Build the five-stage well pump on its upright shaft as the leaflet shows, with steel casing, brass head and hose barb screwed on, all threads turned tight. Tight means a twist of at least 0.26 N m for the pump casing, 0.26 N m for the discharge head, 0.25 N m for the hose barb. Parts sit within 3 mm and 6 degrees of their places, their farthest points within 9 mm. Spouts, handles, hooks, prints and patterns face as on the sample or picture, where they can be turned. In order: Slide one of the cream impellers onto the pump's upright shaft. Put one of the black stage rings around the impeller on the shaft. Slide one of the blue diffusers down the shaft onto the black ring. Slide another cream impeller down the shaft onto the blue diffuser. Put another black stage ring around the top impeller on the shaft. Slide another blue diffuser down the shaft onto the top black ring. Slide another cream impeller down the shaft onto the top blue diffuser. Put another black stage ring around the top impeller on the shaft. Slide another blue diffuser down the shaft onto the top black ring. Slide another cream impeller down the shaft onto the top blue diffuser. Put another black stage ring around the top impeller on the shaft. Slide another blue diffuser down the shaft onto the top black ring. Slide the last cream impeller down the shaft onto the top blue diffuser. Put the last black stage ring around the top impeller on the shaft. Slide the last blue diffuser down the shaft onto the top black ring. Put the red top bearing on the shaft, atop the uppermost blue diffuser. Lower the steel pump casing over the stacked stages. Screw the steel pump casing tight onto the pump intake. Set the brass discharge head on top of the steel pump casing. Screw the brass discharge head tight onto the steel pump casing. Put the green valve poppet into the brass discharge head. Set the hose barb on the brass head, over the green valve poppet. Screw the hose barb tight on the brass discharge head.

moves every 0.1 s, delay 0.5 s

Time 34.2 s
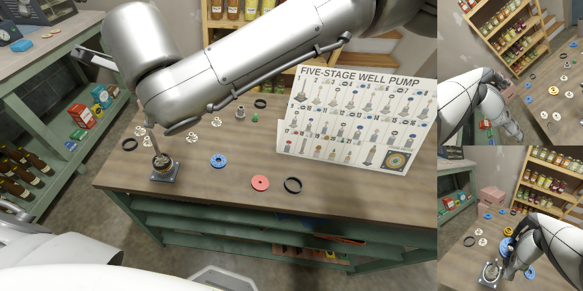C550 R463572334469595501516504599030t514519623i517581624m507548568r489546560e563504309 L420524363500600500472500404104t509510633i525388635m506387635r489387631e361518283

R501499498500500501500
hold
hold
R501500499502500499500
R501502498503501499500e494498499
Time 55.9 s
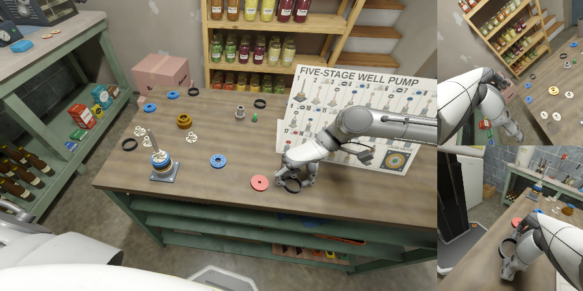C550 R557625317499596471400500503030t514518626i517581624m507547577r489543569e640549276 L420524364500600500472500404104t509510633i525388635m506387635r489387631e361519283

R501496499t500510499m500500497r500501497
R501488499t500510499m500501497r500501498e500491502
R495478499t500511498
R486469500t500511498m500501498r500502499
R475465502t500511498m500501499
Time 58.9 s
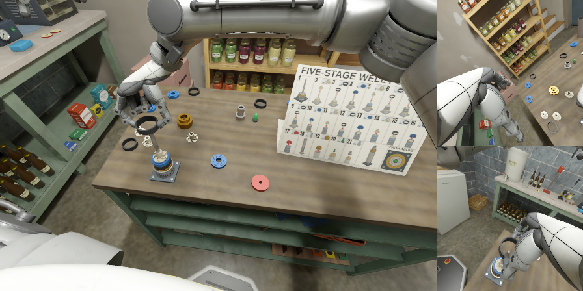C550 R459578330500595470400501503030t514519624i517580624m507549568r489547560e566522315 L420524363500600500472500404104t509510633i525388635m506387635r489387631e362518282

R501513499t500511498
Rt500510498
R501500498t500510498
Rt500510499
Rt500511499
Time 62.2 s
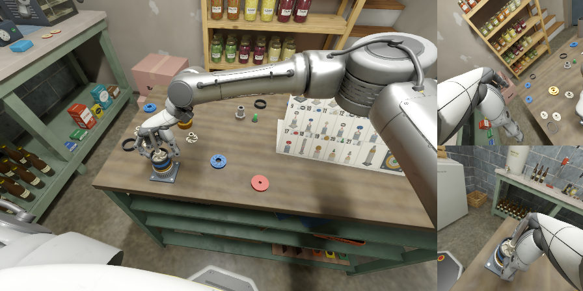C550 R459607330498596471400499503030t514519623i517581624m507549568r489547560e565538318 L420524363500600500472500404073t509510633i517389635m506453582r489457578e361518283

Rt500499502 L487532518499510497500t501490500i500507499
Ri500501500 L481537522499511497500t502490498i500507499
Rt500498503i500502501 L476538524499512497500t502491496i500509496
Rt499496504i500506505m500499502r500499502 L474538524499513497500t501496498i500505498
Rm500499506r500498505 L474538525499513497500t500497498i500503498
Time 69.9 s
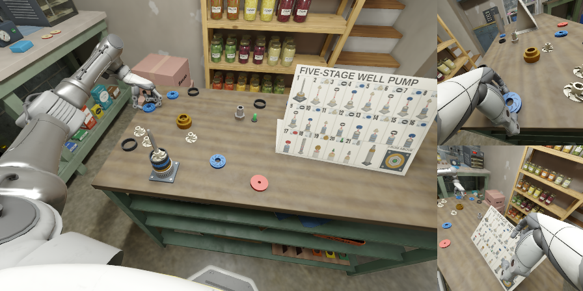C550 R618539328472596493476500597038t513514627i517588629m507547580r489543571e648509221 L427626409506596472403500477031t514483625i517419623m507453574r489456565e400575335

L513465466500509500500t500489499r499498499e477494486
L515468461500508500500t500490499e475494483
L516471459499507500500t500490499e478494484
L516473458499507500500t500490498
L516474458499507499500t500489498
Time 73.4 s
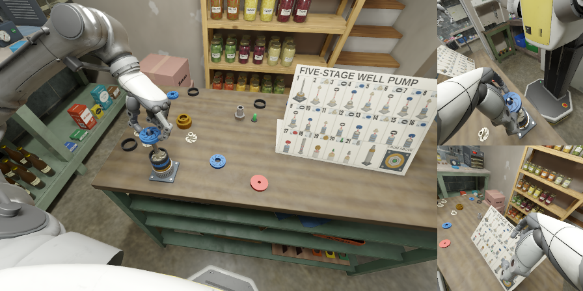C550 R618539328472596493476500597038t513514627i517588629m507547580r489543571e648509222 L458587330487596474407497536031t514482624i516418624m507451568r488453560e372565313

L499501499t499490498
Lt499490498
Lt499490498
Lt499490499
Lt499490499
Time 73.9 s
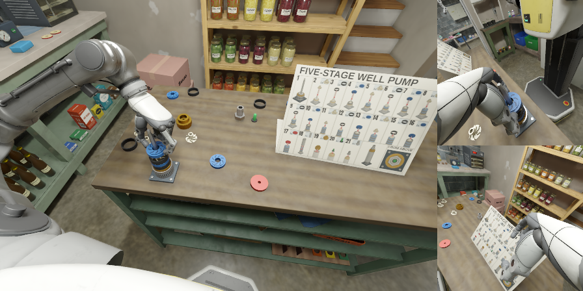C550 R618539328472596493476500597038t513514627i517588629m507547580r489543571e648509222 L458599330487596474407497536031t514482625i516418624m507451568r488453560e372573310

L499500500499500499500t499490499
L499502500t499490498
L499504499t499490498
L500505499t499490498
L500504499t499490498
L500504499t499490498
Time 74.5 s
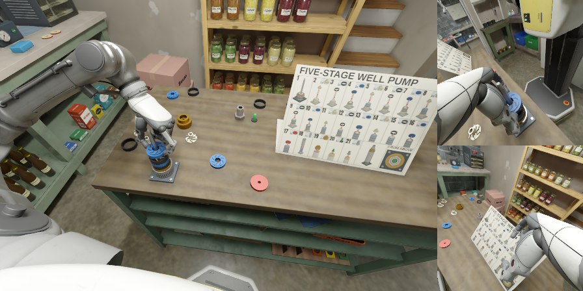C550 R618539328472596493476500597038t513514627i517588629m507547580r489543571e648509222 L458599330487596474407497536031t514482625i516418624m507451568r488453560e372573310

L500504499t499490498
L500504499t499490499
L499504499t499490499
Lt499490499
Lt499490498
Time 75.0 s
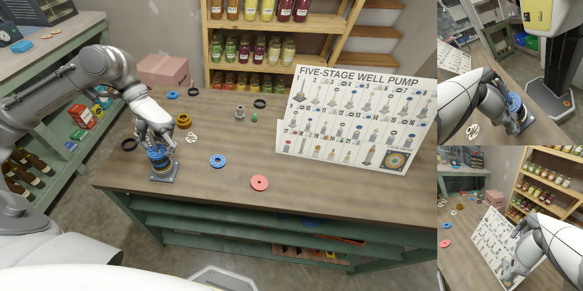C550 R618539328472596493476500597038t513514627i517588629m507547580r489543571e648509222 L458602330488596473407498536031t514482624i516418624m507452568r488453560e372574309

Lt499490498
Lt499490498
Lt499493499i501507499
Lt499498500i500502500
Lt500500501i500500501
Lt500500501i500499501
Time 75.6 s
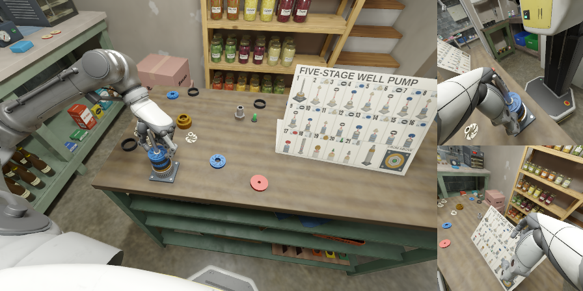C550 R618539328472596493476500597038t513514627i517588629m507547580r489543571e648509222 L458604330488596473407498536031t514482624i516418624m507452568r488453560e372575309

Lt500501502i500499502
Li500499502
Lt499503503i500498503
Lt500502502
Li500498502m500501503r500501502
Lm500501506r500501505
L500498499i500499500m500500506r500501506
L500492499i500499500m500500507r500501506
L500483499t500501499m500500506r501501505
L500472499m500501505r501502504
L499463499t500499498i500501498m500500503r501502503
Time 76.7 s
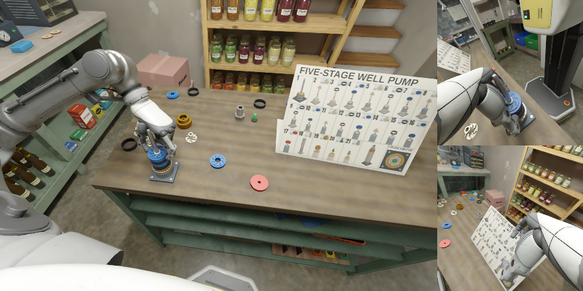C550 R618539328472596493476500597038t513514627i517588629m507547580r489543571e648509222 L458604330488596473407498536037t513486628i516414629m507452568r488453561e372575309

L499458499t501495495i500505495r500501502
L499458500t502492495i501508495
L495459505500498500500t502490497i501509497
L490465512500496500500t499501502i500501500
L481488524500495500500t499498500i500504498m500500498r500500498
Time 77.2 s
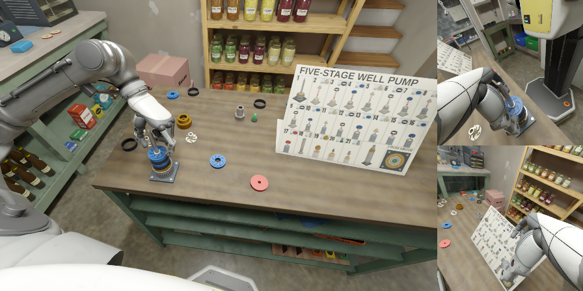C550 R618539328472596493476500597038t513514627i517588629m507547580r489543571e648509222 L458597330488596473407498536037t513486627i516412629m507453579r489455569e372572310

L474513533499495499500t499505500i500503500m500500501r500501500
L471526536499495499500t500499498m500500501r500500501
L472530536501495500500t500498499r500500501
L473531536501495501500
L473531535501495501500t501496500
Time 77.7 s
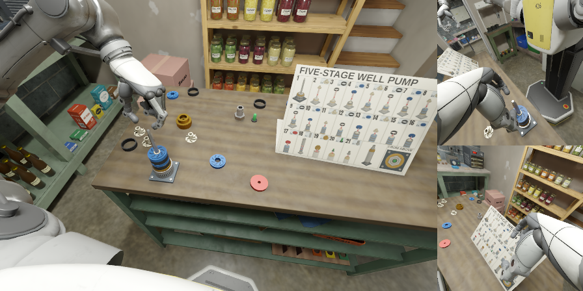C550 R618539328472596493476500597038t513514627i517588629m507547580r489543571e648509222 L456576333489596474406498533024t515478623i517422624m507453580r489456571e372560314

L473532535501495500500t500498499i500502499
L474533534501495500500t500494499i501506498m500500498r500500498
L475534532502495500500t500498500i500499500m500501500r500500499
L478536529502495501500r500500501
L484536521501496501500m500500501r500500501
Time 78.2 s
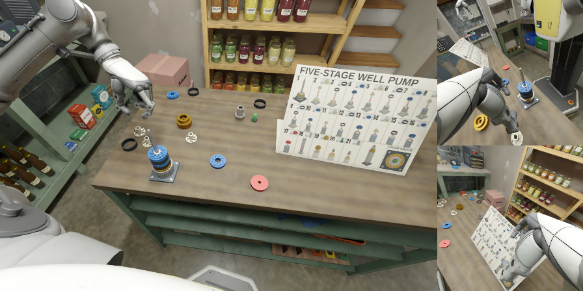C550 R618539328472596493476500597038t513514627i517588629m507547580r489543571e648509222 L442587352493596472403500524023t515478622i517424624m507453580r489457571e371565311

L490533513501497501500i500499500
L494527506
L498519501501499500500
L499509499
L500503499
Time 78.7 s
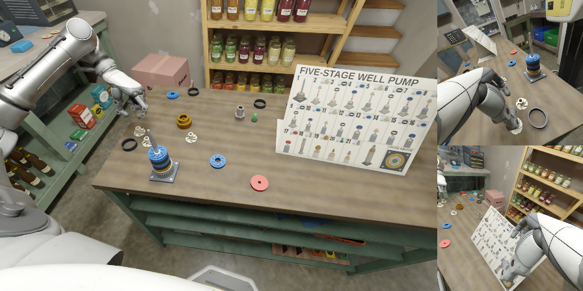C550 R618539328472596493476500597038t513514627i517588629m507547580r489543571e648509221 L429605370497596472401501514018t516474622i517425623m507453580r489457571e374573312

L501500499501500501500
L501499499
hold
L500500499
L500504499
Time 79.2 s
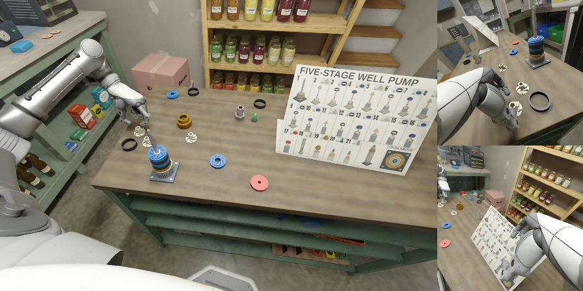C550 R618539328472596493476500597038t513514627i517588629m507547580r489543571e648509221 L426617374498596472401501511019t516474622i517424623m507453580r489457571e376578312

L500508499
L500510499
L500510499t500498500i500502500
L500508499t500497499
L499505499t501494499i501505499m500500497r500500497
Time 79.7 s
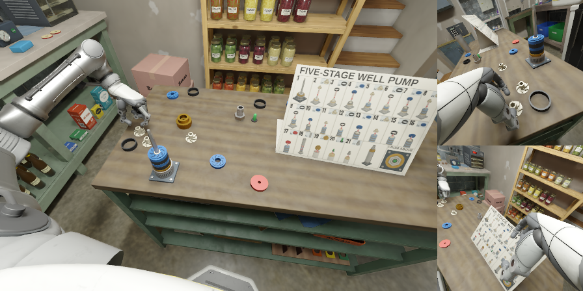C550 R618539328472596493476500597038t513514627i517588629m507547580r489543571e648509221 L426617374497596472401500511019t516474622i517424623m507453580r489457571e376578312

L499503499t500498500i500502500m499500500r500500501
Lt500496500i500504500m500500501r500500501
L500500499t500496501i500504501
hold
Lt501496500i501505500
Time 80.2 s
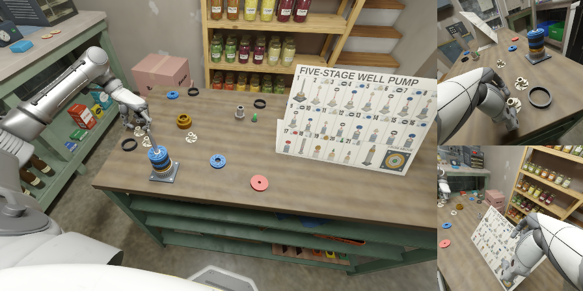C550 R618539328472596493476500597038t513514627i517588629m507547580r489543571e648509221 L426623374497596472401500511017t516473622i517426623m507453580r489457571e376581312

Lt501495500i501506500
Lt501495500
Lt500499499i500501499
Lt500497499i500503498m500500499r500500499
Lt500494497i501507496m500500496r500500497
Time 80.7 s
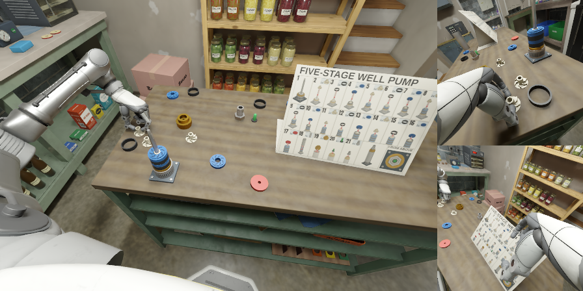C550 R618539328472596493476500597038t513514627i517588629m507547580r489543571e648509221 L426624374497596472401500511008t517467622i518431624m507453580r489457572e377581312

Lt500492498i501508497
Lt500493498i501507497m500500496r500500497
L500498499t500493498m500500497r500500497
L500491499t500493498i501507497m500500497r500500497
L501482498t500493498m500500497r500500497
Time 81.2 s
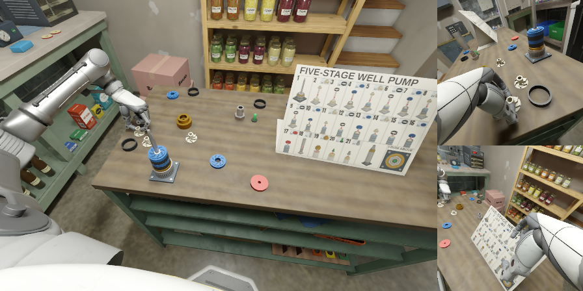C550 R618539328472596493476500597038t513514627i517588629m507547580r489543571e648509221 L426624374497596472401500511004t517464622i519434624m507453580r489457571e377581312

L504470493501501500500e495485502
L508462487500502499500t500493498m500500497r500499497e493481501
L514458479500503499500
L520458473500503500500t500493498m500500497r500499497
L523460469499503500500
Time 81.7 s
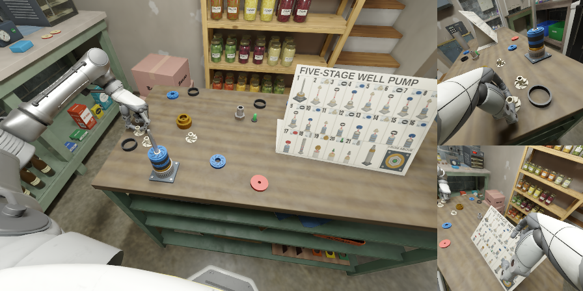C550 R618539328472596493476500597038t513514627i517588629m507547580r489543571e648509221 L426623374497596472401500511003t517463622i519436623m507453574r489457566e376581312

L525462466499503499500t500493498m500499498r500499498
L525463465499503499500
L525463466499503499500
L525464466499503499500
L525464465499503499500
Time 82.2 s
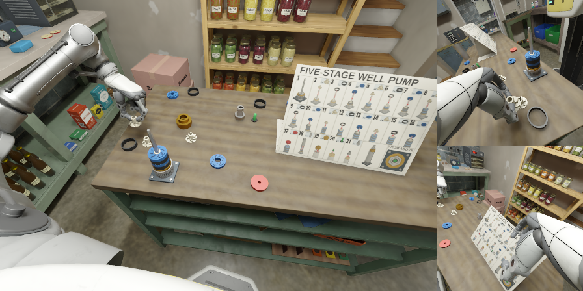C550 R618539328472596493476500597038t513514627i517588629m507547580r489543571e648509222 L432603366496596474401500515003t517463622i519436623m507453570r489455562e372571310

L525465465499503500500
L524468466499503499500t500493498r500499500
L522481469499503499500t500493498
L519496474499503499500t500493498
L511508484499502499500t500493497
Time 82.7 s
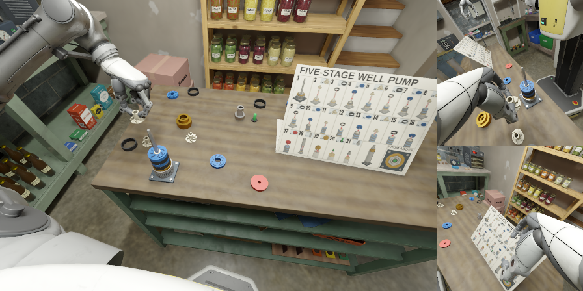C550 R618539328472596493476500597038t513514627i517588629m507547580r489543571e648509222 L445584349494596474402500521003t517463622i519436623m507452568r489454560e369563309

L504513493499501499500t500493497
L501509498t500493498
Lt500493498
Lt500493498
Lt500493498
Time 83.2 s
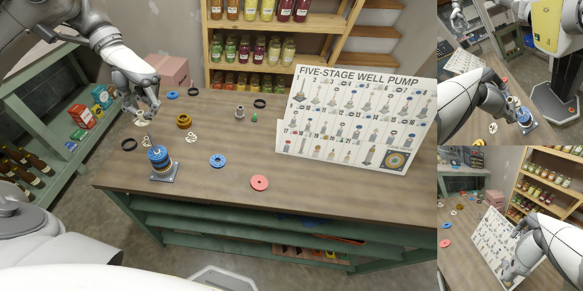C550 R618539328472596493476500597038t513514627i517588629m507547580r489543571e648509222 L457572332492596474404499527003t517463622i519436623m507452568r489454560e370557312

Lt500493498
L499500499500499499500t500493498
L498501499500498499500t500493498
L499502498t500493498
L500503498t500493498
L500504499t500493498
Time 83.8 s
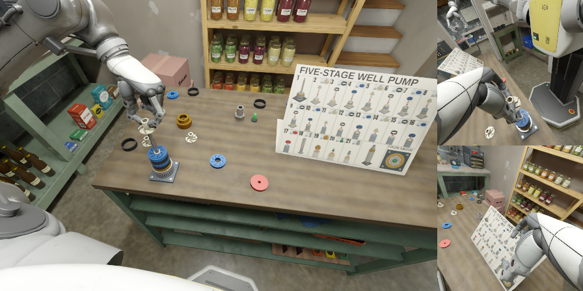C550 R618539328472596493476500597038t513514627i517588629m507547580r489543571e648509222 L458575331493596473404500527003t517463622i519436623m507452568r489454560e370560312

L499505500t500493498
L499505499t500493498
L500504498t500493498
L500504499t500493498
L499504499t500493498
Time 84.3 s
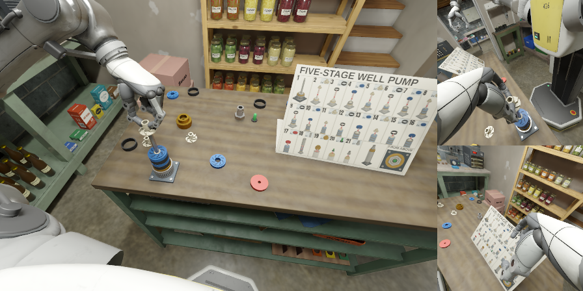C550 R618539328472596493476500597038t513514627i517588629m507547580r489543571e648509222 L458577330494596473403501526003t517463622i519436623m507452568r489454560e369560311

L499504499t500493497
L500504499t500493497
L500505499t500493498
L499505499t500493498
Lt499493498
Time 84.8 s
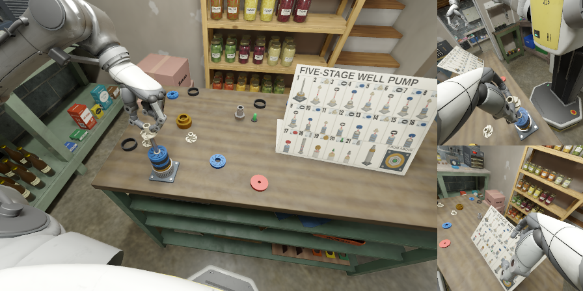C550 R618539328472596493476500597038t513514627i517588629m507547580r489543571e648509222 L458580331494596473403501526003t517463622i519436623m507452568r489454560e369562310

Lt499493498
Lt499493498
Lt499493498
L500500499t499493498
L500502499500500501500t499493498
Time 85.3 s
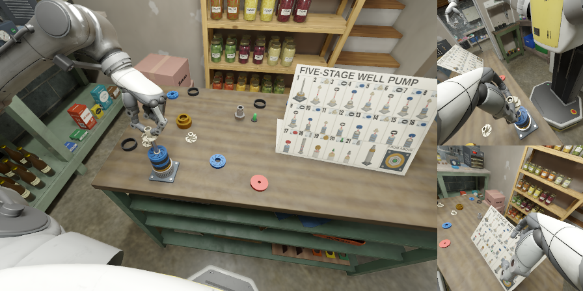C550 R618539328472596493476500597038t513514627i517588629m507547580r489543571e648509222 L458582331494596473403501526003t517463622i519436623m507452568r489454560e369563309

L500506499t499493498
L500513499t499493498
L500520499500499500500t499493497
L500525499t499493497
L499527499t499493498
L499522499t499493498
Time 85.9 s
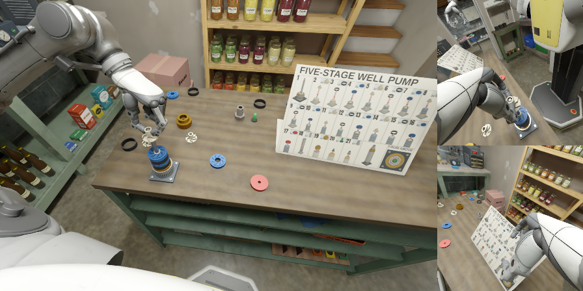C550 R618539328472596493476500597038t513514627i517588629m507547580r489543571e648509222 L458583331493596473403500526003t517463622i519436623m507452568r489454560e369563309

L500514498t499493498
L500506498t499493498
Lt499493498
Lt499493498
Lt499493498
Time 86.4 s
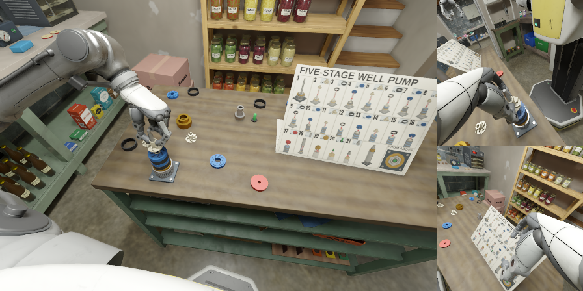C550 R618539328472596493476500597038t513514627i517588629m507547580r489543571e648509222 L458594331493596472403500525003t517463622i519436623m507452568r489454560e368569307

Lt500494498i501505498
Lt500498499i500502499
Lt500501500i500499500
hold
Lt500501500i500499500
Lt500501500
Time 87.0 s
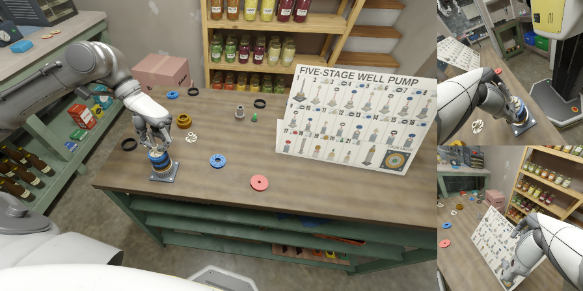C550 R618539328472596493476500597038t513514627i517588629m507547580r489543571e648509222 L458598330493596473403500525003t517463622i519436623m507452568r489454560e368571306

Lt500503500i500497500
Lt499506500i499494500m500501503r500501503
Lm500500506r500502506
Lm500500506r500503507
L500498499m500500507r500502507
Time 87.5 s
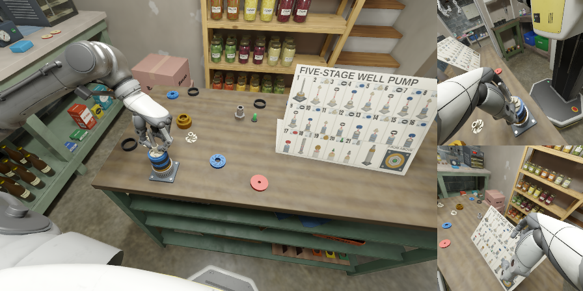C550 R618539328472596493476500597038t513514627i517588629m507547580r489543571e648509222 L458598330493596473403500525006t517465622i518434624m507452568r489454560e368571306

L500492499m500501506
L499483499r500500503
L499472499
L500463499t500502500i500498500m499500501
L500458499t499505500i499495500
